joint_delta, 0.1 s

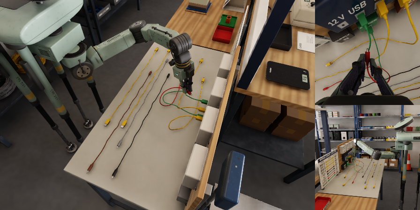R joints -59 100 70 95 -95 -100 -12, 768 91 968, 21 1 -98, -43 -90 -10, 12. Torso joints 589. Base. Camera 882 -548 1664, -23 56 -79, 92 38 0

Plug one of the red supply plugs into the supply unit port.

R476468536502547527467488
